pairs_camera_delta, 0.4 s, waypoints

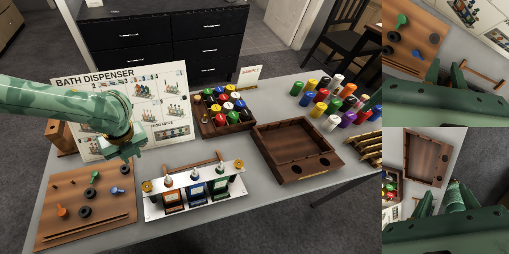R 423 -27 386, -1 62 78, 71 56 -44, 59. L -175 88 532, -4 58 82, 85 -40 33, 26. Base. Head 0 51. Camera 593, 0 -63 -78

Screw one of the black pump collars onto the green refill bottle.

R: position x=+0 y=+0 z=+0 | L: position x=-53 y=+36 z=+57 rotation rx=-3.1 ry=-16.0 rz=-25.0 | base forward=+0 left=+0 turn_left=+0.0
